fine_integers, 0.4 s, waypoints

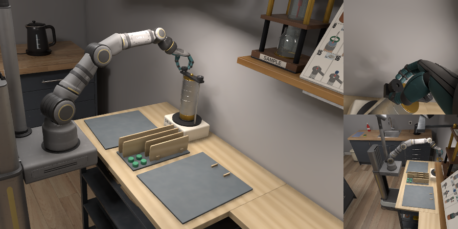R 696 55 1175, 27 2 -96, 84 -50 22, 31, tips 12 16 104, 21 60 105, 6 60 106. Base. Camera -255 -1155 1663, 54 72 -44, 82 -56 8
69602,5502,117452,25985,15009,3715,3088,1212,1620,10437,2070,5967,10506,560,5971,10553,0,0,0

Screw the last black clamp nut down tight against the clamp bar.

69437,5615,117452,15787,24507,2394,3712,1213,1487,10440,2071,6320,10507,561,6328,10505,-63,2,1
